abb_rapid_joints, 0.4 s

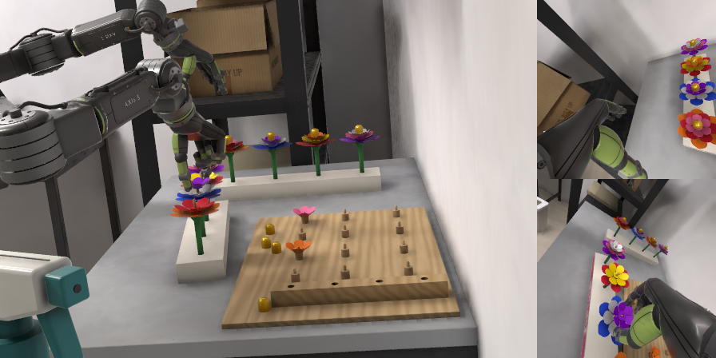R joints 116 101 -107 124 91 -65 -1, 360 -382 144, -4 -2 -100, 91 42 -4, 26, tips 15 18 125, 15 73 125, 7 44 73, -10 40 64, -22 39 58. L joints 98 12 -81 64 -116 80 -128, 646 36 235, 0 0 -100, -100 0 0, 96, tips 15 12 123, 21 -106 124, 4 -106 125, -13 -107 122, -28 -104 102. Torso joints 379. Base. Camera -356 -1619 482, 56 79 -24, 80 -59 -10
T_ROB_R: MoveAbsJ [116.0,100.7,-106.9,124.2,91.3,-65.3,-0.6], vmax, fine, tool0;
T_ROB_R: g_MoveTo 25.7;
T_ROB_R: Set_thumb [15.2,17.7,124.6];
T_ROB_R: Set_index [14.9,72.7,125.2];
T_ROB_R: Set_middle [6.7,44.0,72.7];
T_ROB_R: Set_ring [-10.0,40.5,64.3];
T_ROB_R: Set_little [-21.6,39.5,57.9];
T_ROB_L: MoveAbsJ [98.3,12.3,-81.3,63.9,-116.2,79.8,-128.2], vmax, fine, tool0;
T_ROB_L: g_MoveTo 96.0;
T_ROB_L: Set_thumb [15.1,12.0,123.1];
T_ROB_L: Set_index [21.1,-105.6,124.2];
T_ROB_L: Set_middle [4.0,-106.2,125.3];
T_ROB_L: Set_ring [-12.6,-106.9,121.5];
T_ROB_L: Set_little [-28.2,-104.4,102.2];
Set_torso [379.0];
Set_base [0.0,0.0,0.0];

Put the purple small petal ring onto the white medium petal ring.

T_ROB_R: MoveAbsJ [115.9,100.7,-106.9,124.3,91.2,-65.1,-0.6], vmax, fine, tool0;
T_ROB_R: g_MoveTo 26.3;
T_ROB_R: Set_thumb [15.2,16.7,124.6];
T_ROB_R: Set_index [14.9,73.8,125.2];
T_ROB_R: Set_middle [6.7,44.0,72.6];
T_ROB_R: Set_ring [-10.1,40.6,64.2];
T_ROB_R: Set_little [-21.1,39.7,58.7];
Set_base [-0.1,0.0,0.0];
